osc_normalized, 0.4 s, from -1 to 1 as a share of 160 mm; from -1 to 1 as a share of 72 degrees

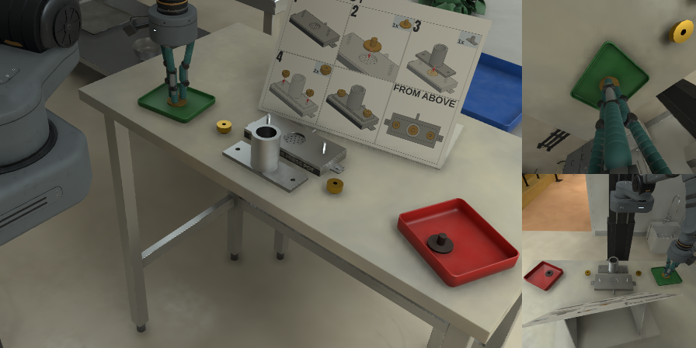R 566 216 26, -1 0 -100, 0 -100 0, 13. Base. Camera -226 -688 722, 61 50 -61, 66 -75 4

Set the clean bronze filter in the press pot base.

[0.001, -0.003, 0.018, 0.000, 0.000, 0.000, 0.99, 0.000, 0.000, 0.000]
